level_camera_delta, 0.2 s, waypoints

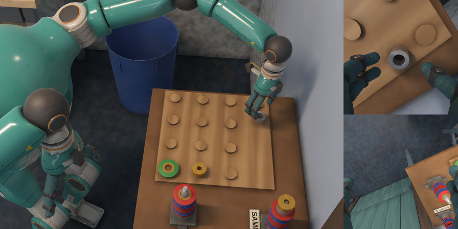R -196 789 433, 0 100 0, 47 0 88, 126, tips 0 -75 146, 12 74 147, -12 74 147. L 282 1021 815, -1 100 -1, 75 1 66, 57, tips 0 37 145, 12 -37 147, -12 -36 147. Base. Camera 1089, 1 79 61, 100 -1 0

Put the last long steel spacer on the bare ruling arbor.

R500500500 L501527495500501500491t500495500i500505500m500505500 B500500500
